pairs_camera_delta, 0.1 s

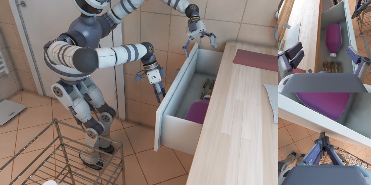R 103 28 998, 33 89 32, -5 35 -93, 0. L 287 -191 1043, 9 94 -32, -78 26 57, 120. Camera 739, 0 -82 -58

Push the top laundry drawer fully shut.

R: position x=+46 y=+10 z=-18 rotation rx=-2.0 ry=+4.9 rz=-5.1 | L: position x=+0 y=+0 z=+0 rotation rx=+0.0 ry=+0.0 rz=+0.1
